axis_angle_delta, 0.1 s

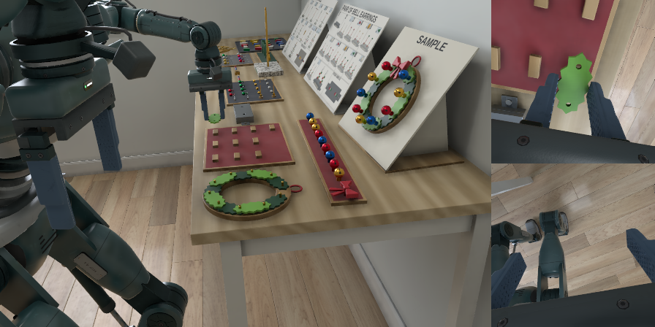R 281 -289 1044, 0 0 -100, 0 -100 0, 110. L 269 428 866, 0 1 -100, -99 -16 -1, 33. Base. Camera 503 -670 1253, -13 89 -43, 99 11 -7

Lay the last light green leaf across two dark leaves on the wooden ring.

right position: 0.0 0.0 0.0
left position: 1.7 -3.0 3.2; rotation: -0.22 0.23 -0.95 1.6; gripper: 2.5
base: 0.0 0.0 0.0
